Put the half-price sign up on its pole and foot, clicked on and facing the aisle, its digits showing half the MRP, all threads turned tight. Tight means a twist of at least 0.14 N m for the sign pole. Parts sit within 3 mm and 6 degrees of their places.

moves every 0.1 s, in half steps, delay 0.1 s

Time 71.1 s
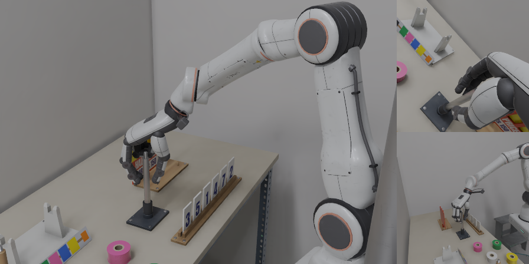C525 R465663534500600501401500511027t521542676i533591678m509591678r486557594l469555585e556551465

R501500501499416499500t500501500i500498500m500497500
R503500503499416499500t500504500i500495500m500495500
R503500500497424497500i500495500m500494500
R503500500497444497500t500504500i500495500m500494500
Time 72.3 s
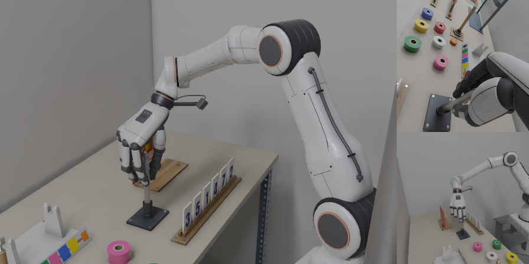C525 R465663534500600501428500430009t521548677i534578679m509578678r486557594l469555585e543562484

R501500499500538500500i497487494r500500496
R503498497500574500500t504531488i497485494m498483492r500500496l501501496
R504498496500588500500t503535486i496483493m497481491r500500496
R504498496501590501500t504539483i496481492m498480489r500501496l501501497
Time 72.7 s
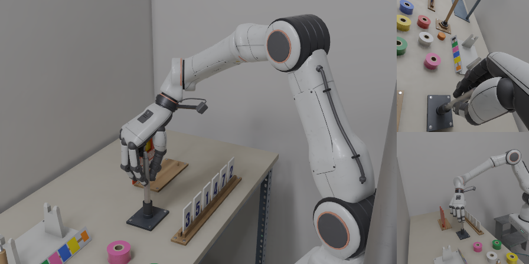C525 R465663535501600500411501454005t521551676i534578678m510577678r486557589l470556580e548558479

R503498497501582501500t505541482i496481492m499479489r500501496l500501497
R502498494501566501500i495481492m498480489r500501496l500501497
R504498490501550501500r500501496l500501497
R502500491500546500500r500501497l500501497
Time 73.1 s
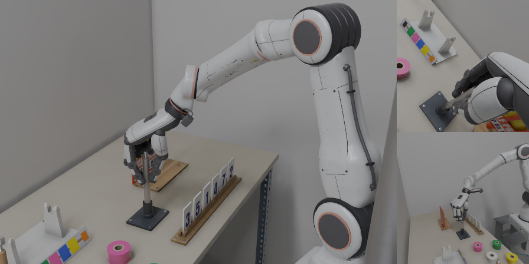C525 R465663535500600500401500512003t523552676i536577678m510576678r486558584l470558575e556551465

R500498494501544499500i494479491m501485492r499501497
R498498496501540499500i495480491m501489493r499502498
R497498497501536499500
R497498497503530500500
